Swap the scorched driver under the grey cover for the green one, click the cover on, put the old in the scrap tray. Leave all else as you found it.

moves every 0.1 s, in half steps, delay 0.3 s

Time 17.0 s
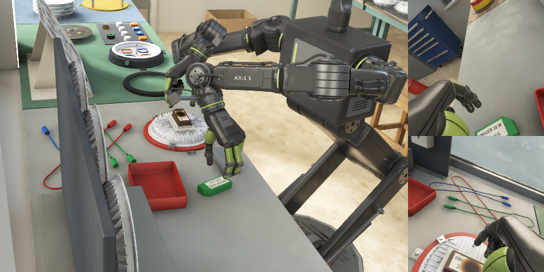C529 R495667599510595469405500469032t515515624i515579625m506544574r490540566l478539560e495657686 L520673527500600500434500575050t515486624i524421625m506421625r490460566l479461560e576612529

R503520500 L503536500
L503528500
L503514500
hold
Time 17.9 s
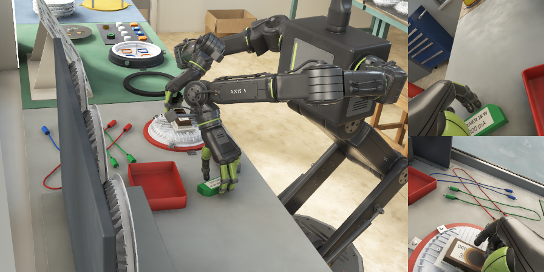C529 R495676600510594469405500468032t515515624i515579625m506544574r490540566l478539560e498662690 L519684528500600500437500578049t515485624i524422625m506421625r490460566l479461560e574615531

Rt500504499i500496499m500500499r500500499l501500499 Lt500498499m500501499l500500499
Rt500506498i500495498m500500497r500500497l501500497 Lt501491497i499504498m500503498r500500498l500500498
Rt500512497i501489497 Lt501486496i499507498m500506497r500500497l501500497
Rt500513498i501488498m500500497r500500497l500500497 Lt501484496i499507498m500507498r500500497
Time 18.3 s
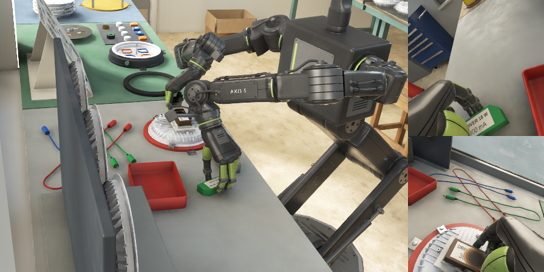C529 R495676600510594469405500468020t515522625i515571626m506544574r490540566l478539560e498662690 L519684528500600500437500578033t515478625i524430626m506430626r490460566l479461560e574615531

Rt501514498m500500497r500500497l500500498 Li499508499m499508498r500500497l501499497
Rt501515497i502487497m500500497r500500497l500500498 Lr500500497
Rt501516496i502485496m500500497r500500497l501501498 Li499509498r500500497l500500498
Rt501517496i502484496m500500497r500501497l501501498 Lr500500497l500500498
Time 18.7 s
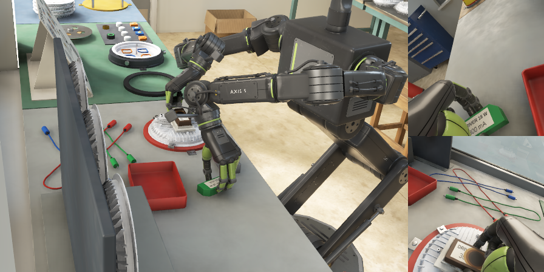C529 R495676600510594469405500468018t515523624i515570625m506544571r490540563l479539556e498662690 L519684528500600500437500578031t515477624i524431625m507430625r490460563l479461557e574615531

hold
R503498500t501518496i502484496m500500497r500501498l500500498 Lt501484497r500499497l500499498
R503486500
R503468500 L502494501
R498444499t501512497i502488497m500501498r499501498l500501499 L503480500i499508498r500499498l500499498
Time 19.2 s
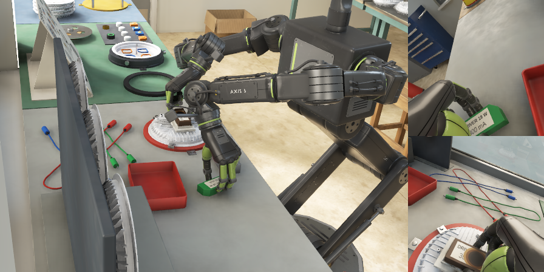C529 R495676600510594469405500468018t515524625i515569625m507544566r490541559l479540553e498662690 L519684528500600500437500578031t515477624i523431625m506431625r490460560l479460554e574615531

R492432494t500508498i501492498 L503462500
R457444477500496500500t501510498i501490498r500501499 L502434501
R422466462500490500500t501512498i501489498r500502499 L500414507499506502500r499498499e509450511
R401486452500488500500t501514497i501487497 L494422530494524508500e515428520
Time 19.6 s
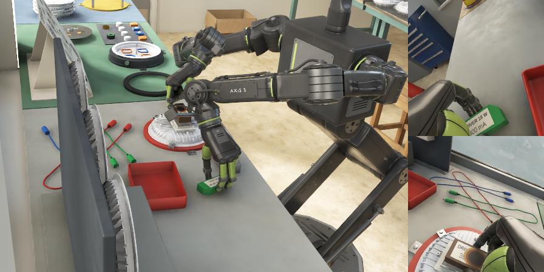C529 R495670599510595469405500468018t515524625i515570625m507544564r490541557l479541552e496660688 L519683528500600500437500578031t515477624i523431625m506431625r490459557l478459552e574614531

R395496450500488500500t501515496i502485496 L488446558491542516500e516434519
R394498449499488502500t501516496i502483496 L485470573490554517500e515454513
R397500449499488502500t501517496 L482484573488558516500e509476509
R404502452500488503500 L481492575490560515500e501490506
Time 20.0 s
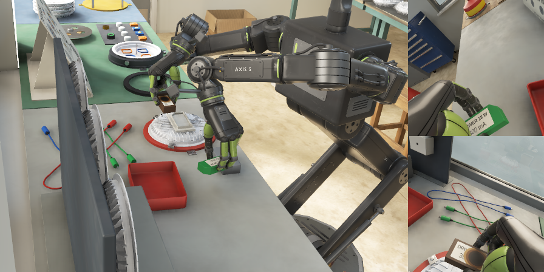C529 R481662592513595470407501463018t515524625i515570625m507545563r490543556l478541551e494655682 L518668531497600499443500582031t515477624i523431625m506431625r490457556l478458551e576604533

R414500456500490503500 L479494578489562512500
R437498468498494503500 L479494578490562510500
R462500481498496503500 L479496578491560506500
R481498492 L479498578492560501500
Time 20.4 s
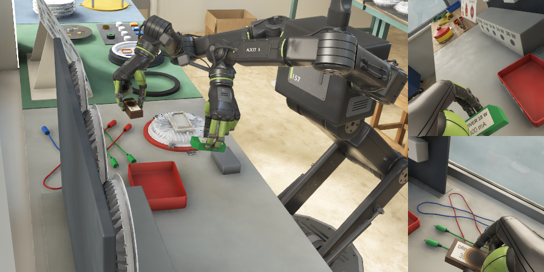C529 R456662580516595472412501453018t515524625i514570626m507545563r490543556l478541551e493650668 L512664549482598494488503599031t515477624i523431625m506431625r490457556l478458551e578597536

L478500580491562499500e488494521
L476502579491562496500e488496521
L476504579491562491500e484502518
L476506576494562488500e484508516
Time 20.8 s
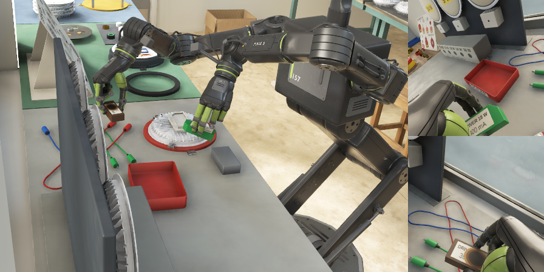C529 R448662576516595472413500451018t515524625i514570626m507545563r490543556l478541551e493648665 L506663566477597497533511594031t515477624i523431625m506431625r490457556l478458551e576595540

L475506573493560485500e481512516
L475510573496560482500e477518518
L475508570497556480500e476518520
L481508558497546483500e479518519
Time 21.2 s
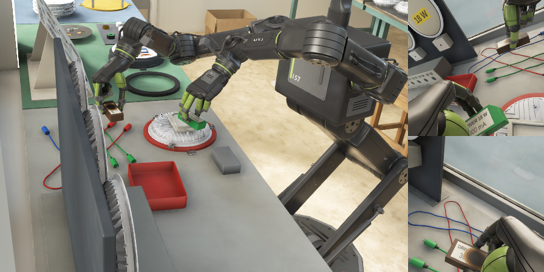C529 R448662576516595471413500451018t515524625i514570626m507545563r490543556l478541551e493648665 L501665581483598499568512572031t515477624i523431625m506431625r490457556l478458551e573595543

L488506541498534489500
L496502519499518494500
L501498506
hold
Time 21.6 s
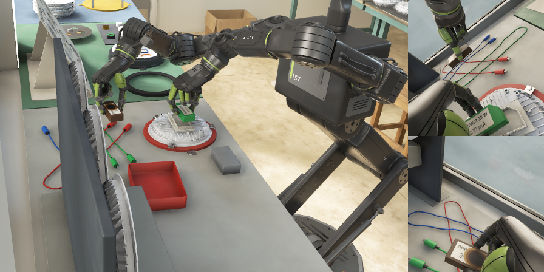C529 R448663576516595471413500451018t515524625i514570626m507545563r490543556l478541551e493649665 L496667596497600500592503539031t515477624i523431625m506431625r490457556l478458551e568599547

hold
hold
hold
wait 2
L504496498
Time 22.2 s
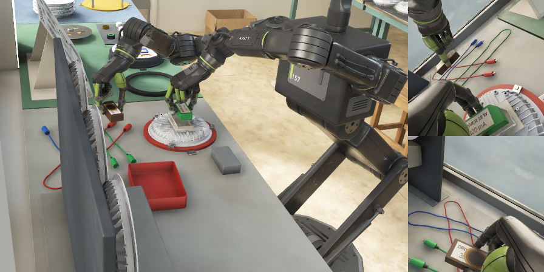C529 R448662576516595471413500451018t515524625i514570626m507545563r490543556l478541551e493649665 L495668598500600500595500531031t515477624i523431625m506431625r490457556l478458551e567600548

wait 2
L503498500
L503500500500500503500
L502504501501500508500
L502508501502500514500
L503508502503502517500
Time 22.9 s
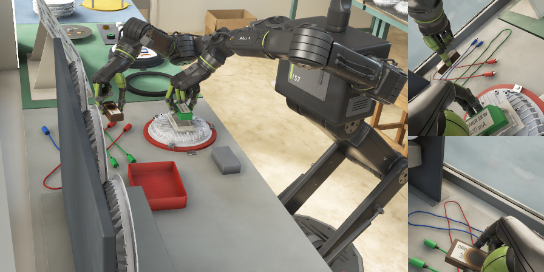C529 R448663576516595471413500451018t515524625i514570626m507545563r490543556l478541551e493649665 L495668598499600500595501531031t515477624i523431625m506431625r490457556l478458551e567600548

L504510501502502514500
L503514500
L504512498
L510506497
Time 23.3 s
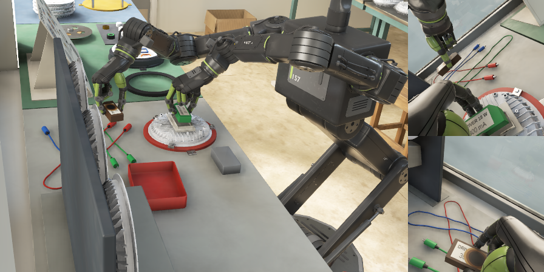C529 R448663576516595471413500451018t515524625i514570626m507545563r490543556l478541551e493649665 L495670599489599502595510531031t515477624i523431625m506431625r490457556l478458551e568601546

L511502495500500497500
L504504498499500492500
L498506499498500486500e491500516
L494508501498500482500
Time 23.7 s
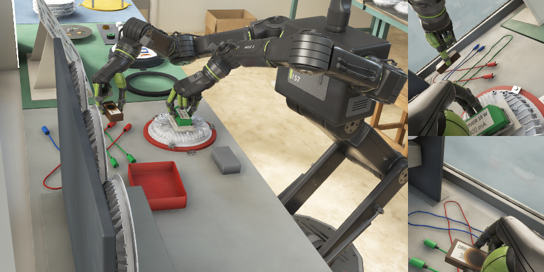C529 R448663576516595471413500451018t515524625i514570626m507545563r490543556l478541551e493649665 L495672598489599502595510531031t515477624i523431625m506431625r490457556l478458551e568602545

L496504502499500484500
hold
hold
hold
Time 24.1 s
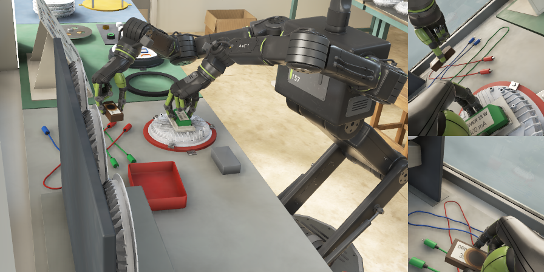C529 R448663576516595471413500451018t515524625i514570626m507545563r490543556l478541551e493649665 L495674598499600501595501531031t515477625i523431625m506431625r490457556l478458551e566602548

Lt500492498i500504499m500504498
L501498498t501500500i500501500m500501500
Lt500502500i500498500m500498500
L503498500t500504500i500495500m500496500
Lt500505500i500493500m500493500r500501502l500501501
Li500495500r501504503l501503503
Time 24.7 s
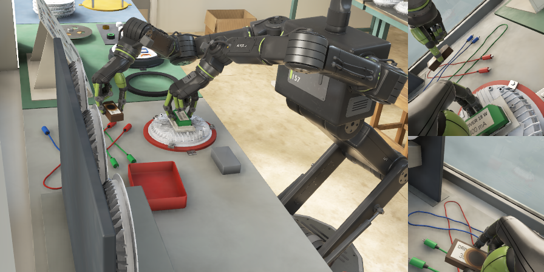C529 R448662576516595471413500451018t515524625i514570626m507545563r490543556l478541551e493649665 L494674598500600501595499531033t515478624i524430625m506430625r490457556l478458551e566603548

Lt500502500m500497500r500501505l501502505
Rt500517496i503482495 Lr500501504
L503488500t500510500i500490500m500490500r500499505
L503472500i500489500m500489500l500499503
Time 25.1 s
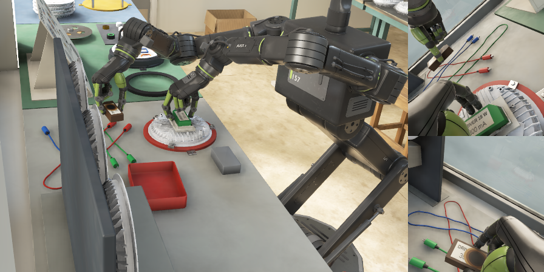C529 R448662576516595471413500451018t515524625i514570626m507545563r490543556l478541551e493649665 L494674598500600501595499531044t515483625i524424626m506424625r490459557l478460552e565603548

L513458485502500501500r500500503
L532454462508500503500l500500502
L553464432514500505500r500500502l500500501e565484419
L571488410520500507500t500501500r500501501e587500395
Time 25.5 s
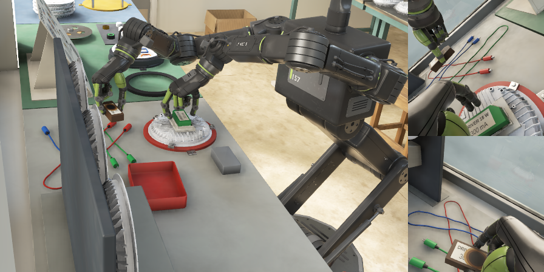C529 R448663576516595471413500451018t514524625i515569625m507545563r490543556l478541551e493649665 L494672598500600501595499531060t515490625i524416626m506416626r490459563l479461556e566602548

L579504402523500506500r500501501l500500501e604520388
L582510399523500506500e619536391
L578510403521500505500e626542405
L574508410520500507500e626544425
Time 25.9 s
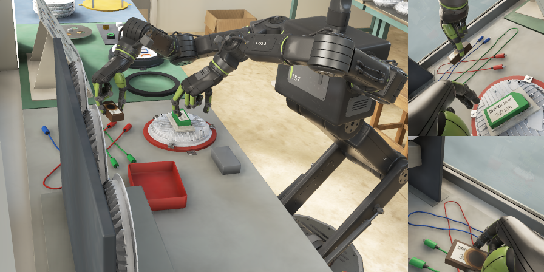C529 R448662576516595471413500451018t514524625i515569625m507545563r490543556l478541551e493649665 L504665586497599510595500531066t515493625i524413626m506413625r490459565l478460559e580599532

L559506427517500504500l501501500
Rt503517496i503483496 L541504448510500503500
L525502471506500502500
hold
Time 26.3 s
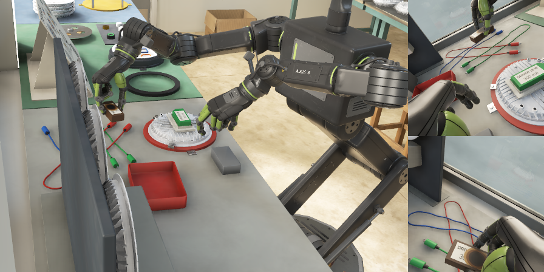C529 R448662576516595471413500451018t514524625i515569625m507545563r490543556l478541551e493649665 L521668566491596525595500531066t515494625i524413626m506413625r490460566l478460559e607607512

hold
L499498502
hold
L502504501t500498500i500501500m500501500
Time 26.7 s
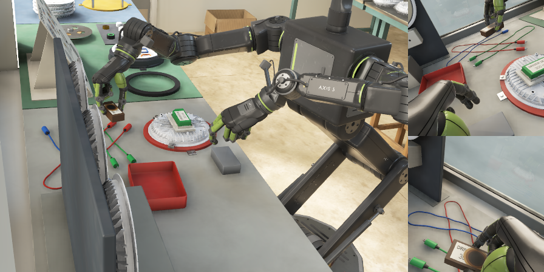C529 R449662576516595472413500451018t514524625i516569626m507545563r490543556l478541551e493649665 L527668559490594531595500531066t515494625i524413626m506413625r490460566l479461559e619612508

L502516501t500490500i500504500m500505499r500499498l500499499
L500530500t500497500i500502500m500502500r500499500l500499500
L497542500t500489499i500506500m500506499r500499498l500500499
L499546502t500504500i500499500m500498501r500500501l500500501
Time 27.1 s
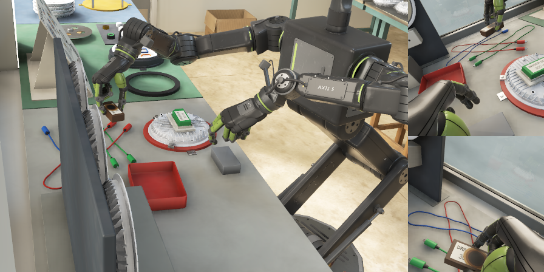C529 R449662576516595472413500451018t514524625i516569626m507545563r490543556l478541551e493649665 L527669559490595531595500531065t515493625i524413626m506413625r490460566l479461559e618613508

L500542500m500498500e488518499
L502534501t500507500l500500501
L502528501
Rt504517496i501483495 L502518501500500500500
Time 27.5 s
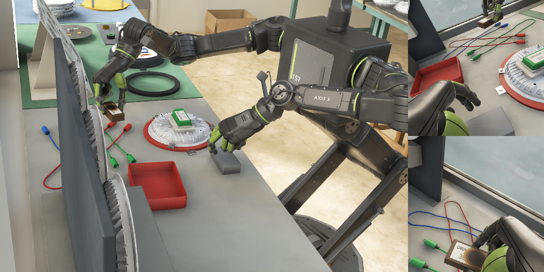C529 R448662576516595472413500451018t514524625i516569626m507545563r490543556l478541551e493649665 L526677558490595531595500531053t515485624i523417626m506417625r490459565l479461559e616617507

hold
L502500501
Lt500493500i500505500m500506500
Lt500487500i500511500m500512500
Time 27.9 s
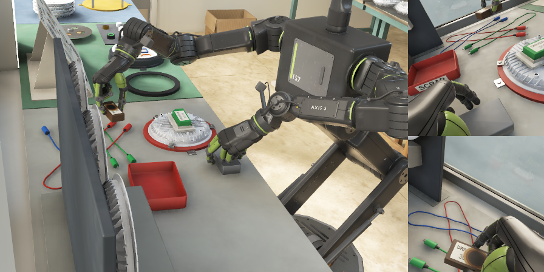C529 R449662576516595472413500451018t515524625i516569626m507545563r490543556l478541551e493649665 L526684558490595531595500531063t515492624i524415626m506414625r490460566l479461560e615620507

Rt500518496i502484496 Lt500487500i500511500m500512500
Lt500489500i500511500m500511500
Lt500493499i500501499m500502499r500500499l500500499
Lt501483497i499504499m500505498r500500497l500500497
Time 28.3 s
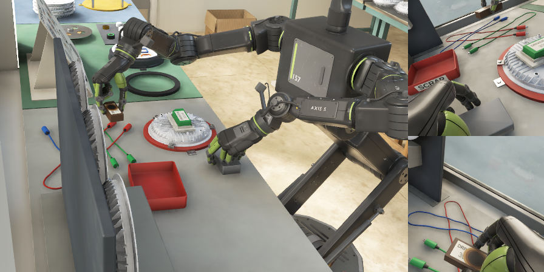C529 R449662576516595472413500451018t517524625i515569625m507545563r490543556l478541551e493649665 L526684559490595531595500530052t515486624i524420626m506420625r490460566l479461560e615620507

Lt502475495i499507498m500508497l501500497
Lt502478495i499510498m500510497r500500497
Lt502477495i499514498m500514497r500500497l501499498
Lt501477495l501500498
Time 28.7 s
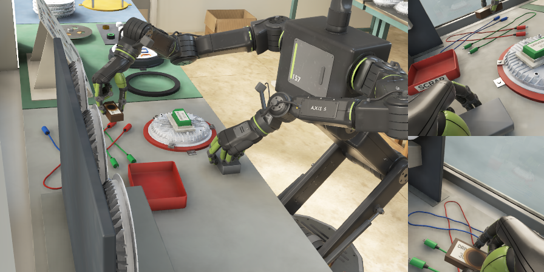C529 R448662576516595472413500451018t516524625i515569626m507545563r490543556l478541551e493649665 L526684558490595531595500531047t515484625i524422625m506422625r490460565l478461558e615620507

Li499513498r500500497l500500498
Lr500500497l500500498
hold
Rt500517495 Lr499499498l500499498
L499498502
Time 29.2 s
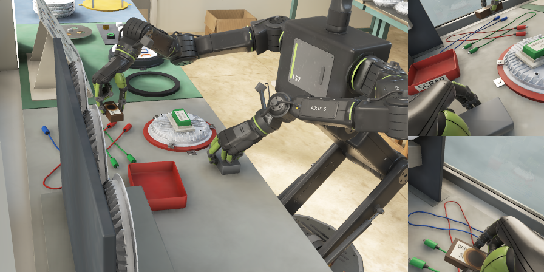C529 R449662576516595472413500451018t516524625i515569626m507545563r490543556l478541551e493649665 L526684558490595531595500531045t515483624i524423625m507423625r491460560l479460554e615620507

hold
Lr500499499l500499499
hold
hold
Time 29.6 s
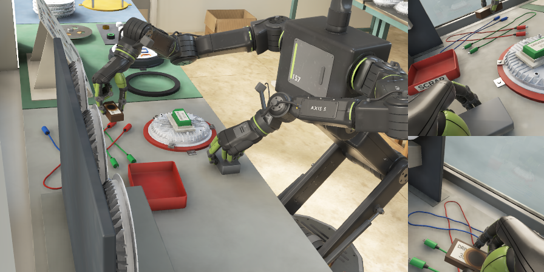C529 R449662576516595472413500451018t515524624i515569626m507545563r490543556l478541551e493649665 L526684558490595531595500531045t515483624i524423625m507423625r490459558l479459552e615620507

L502482501r500499499
L502464501
L500438503
L497422508e503456510
L479422529e474450519
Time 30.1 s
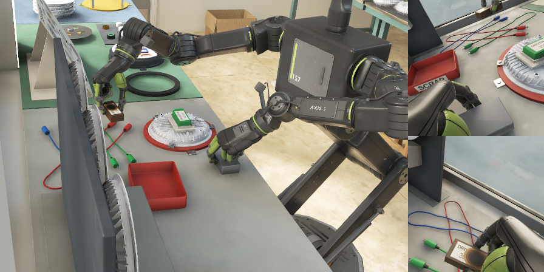C529 R448662576516595472413500451018t515524624i515569626m507545563r490543556l478541551e493649665 L526683559490595531595500531045t515483624i524423625m507423626r490458557l478458551e615619507

L457436553e440454529
L440462575e411466540
L431488584e398480548
L428502588e395490555
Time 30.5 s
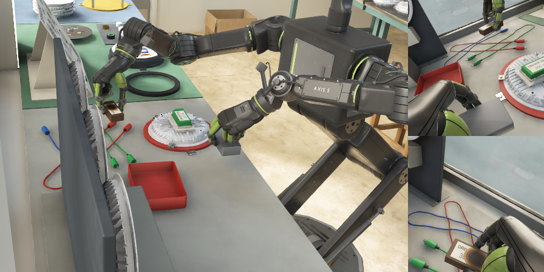C529 R449662576516595472413500451018t515524624i515569626m507545563r490543556l478541551e493648665 L524669561490595531595500531045t515483624i524423625m507423626r490458556l478458551e614611509

L432502586e401498560
L437500578e416500560
L446500569e430500558
R503496500 L461500551
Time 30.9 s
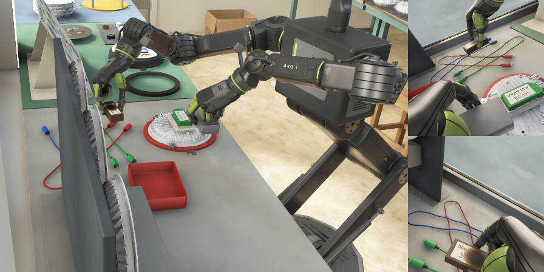C529 R448663576516595472413500451018t515524624i515569626m507545563r490543556l478541551e493649665 L509665578491595531595500530045t515483624i524423625m507423626r490458556l478458551e593605519

L474498533
L488498514500498500500
hold
hold
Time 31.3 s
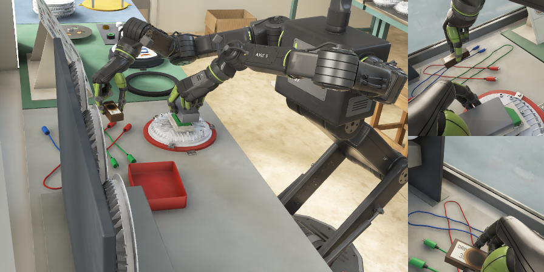C529 R448662576516595471413500451018t515524624i515569626m507545563r490543556l478541551e493649665 L496665594490595531595500530045t515483624i524423625m507423626r490458556l478458551e577605532

Rt500517496i503483495 L504498498500500503500
hold
hold
hold
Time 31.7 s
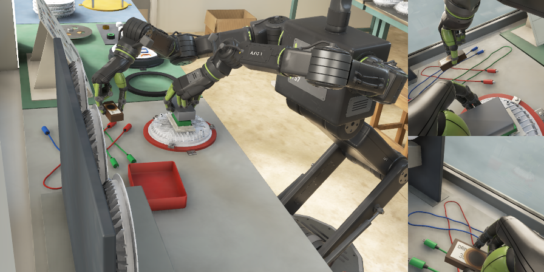C529 R448662576516595471413500451018t515524624i515569626m507545563r490543556l478541551e493649665 L495665595490595531595500531045t515483624i524423625m507423626r490458556l478458551e576605532

hold
hold
L504498498
hold
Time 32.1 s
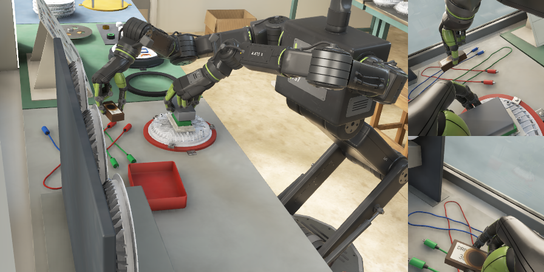C529 R448662576516595471413500451018t514524624i516569625m507545563r490543556l478541551e493649665 L495665594490595531595500531045t515483624i524423625m507423626r490458556l478458551e576606532

hold
hold
L499500504503500495500
L496504509507500490500
Rt503517496 L495508511510502490500
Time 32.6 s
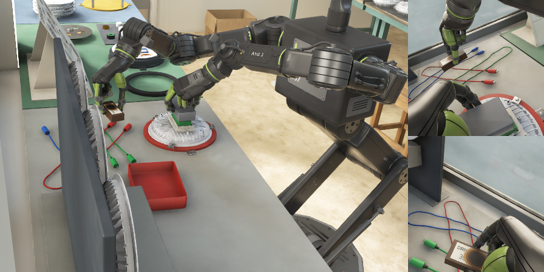C529 R448662576516595471413500451018t514524624i516569625m507545563r490543556l478541551e493649665 L495665594490595531595500531045t515483624i524423625m507423626r490458556l478458551e576606532

L497510510510502490500t502476495m499513496
L498516506
L502520501
L503520500
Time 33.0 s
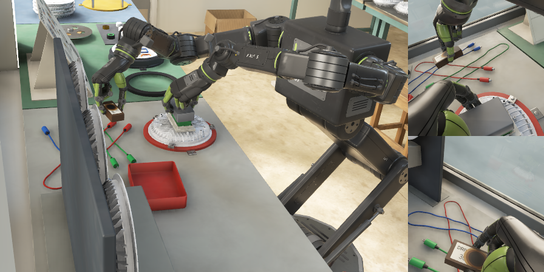C529 R448662576516595471413500451018t514524624i516569625m507545563r490543556l478541551e493649665 L494667596496593536595492530045t515483624i524423625m507423626r490458556l478458551e575607533

L504514501
L507508505
L507504507
L507502505498500503500e498492506
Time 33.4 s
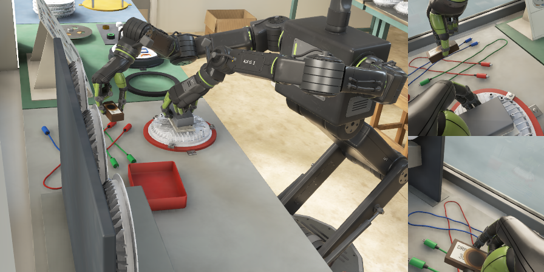C529 R448662576516595471413500451018t515524624i516569625m507545563r490543556l478541551e493649665 L494672597498593537595490530045t516483625i524423625m506423625r490458556l478458551e573611533

L508504503493500507500
L506506502490500510500
L504506501490500510500
hold
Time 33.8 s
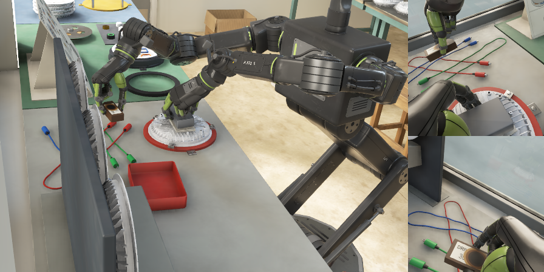C529 R448663576516595471413500451018t515524624i516569625m507545563r490543556l478541551e493649665 L495673598495594535595494530045t515483624i524423625m506423625r490458556l478458551e573610534

hold
L502500497500500500500
hold
L504502498t502471493i499514498m500515496
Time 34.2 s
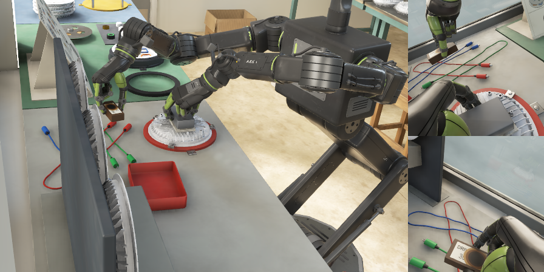C529 R448662576516595471413500451018t515524624i516569625m507545563r490543556l478541551e493649665 L495674598491595531595500530045t516483625i524423625m506423625r490458556l478458551e573609534

L503508500t503457485i498521496m499521493
L503516500t503455483i498523495m499523492
L503522500t504454482
L504528498i498523494
L501528498
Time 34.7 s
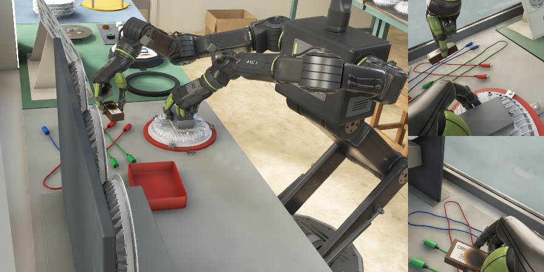C529 R448662576516595471413500451018t515524624i516569625m507545563r490543556l478541551e493649665 L495674598490595531595500530045t516483625i524423625m506424625r490458556l478458551e573609534

hold
L504518498
L504508498
L503500500
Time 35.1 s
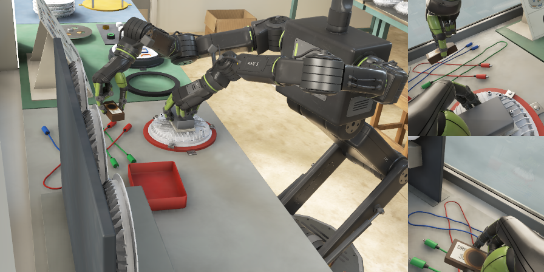C529 R449662576516595471413500451018t515524624i516569625m507545563r490543556l478541551e493649664 L495674598489594531595501530044t517483624i524424625m506424624r490458556l478458551e573611534

L503492500498498499500
L504492498
hold
hold
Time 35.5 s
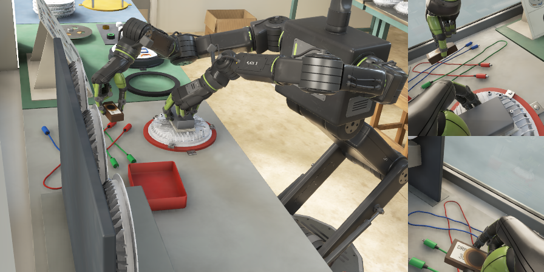C529 R448663576516595472413500451018t515524624i516569625m507545563r490543556l478541551e493649664 L495674598491595531595500530044t516483624i524424625m506424625r490458556l478458551e573610534

hold
Lt503465490i498518497m500517495
Lt501488498i499506499m500506499
Lt500501500i500499500m500499500
Lt500503500i500497500m499497500
L503496500t500505500i500496500m500496500
Lt499511500i500489500m500489500r500500503l500501501
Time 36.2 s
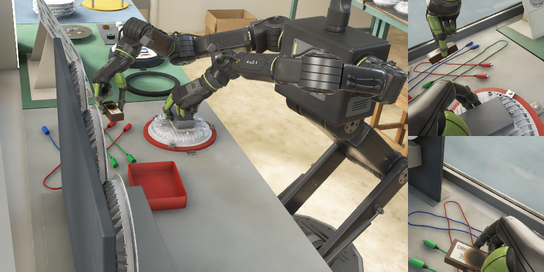C529 R448662576516595471413500451018t515524624i516569625m507545563r490543556l478541551e493649665 L495674598490595530595500531046t516484624i524423625m506423625r490458556l478458551e573610534

Lt499508500i500492500m500492500r500501504l501502505
L501496498i500496500m500496500r500500505l500501504
L503482500r500501504l500501503e503486502
L504462498r500500503l500500502e509474501
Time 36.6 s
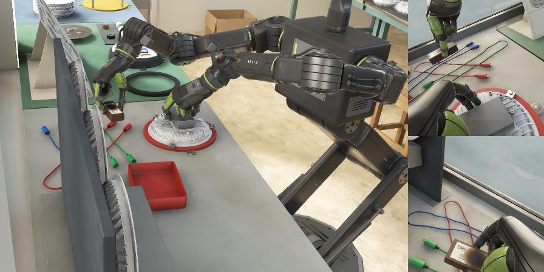C529 R448662576516595471413500451018t515524624i516569625m507545563r490543556l478541551e493649665 L495674598490595530595500531066t515494625i524413626m506413625r490458559l478460553e573610534

L511440488495498504500e518462498
R504496498t503518496 L520424472490494507500t500499500r500500502l500500502e533452491
R512494486501502506500 L538428446480490511500e550446481
R522492472502506511500 L555444422472486515500r500500502l500500502e563450473
